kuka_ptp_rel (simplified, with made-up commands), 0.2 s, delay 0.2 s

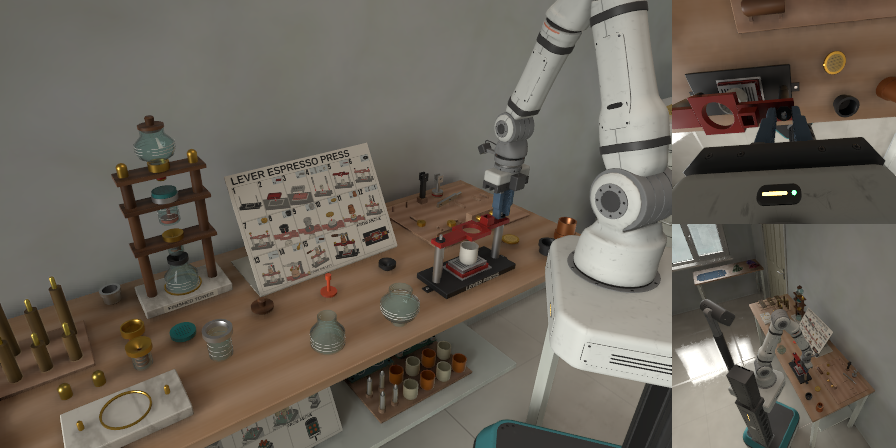R joints 47 17 142 0 22 -8, 279 -237 142, 0 0 -100, -64 -77 0, 22. Torso joints 539. Base. Camera 308 952 717, 29 -83 -47, -95 -32 -2

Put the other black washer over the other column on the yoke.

PTP_REL {A1 -0.01, A2 0.08, A3 -0.01, A4 0.01, A5 -0.07, A6 0.01}
GRIP(16.3)
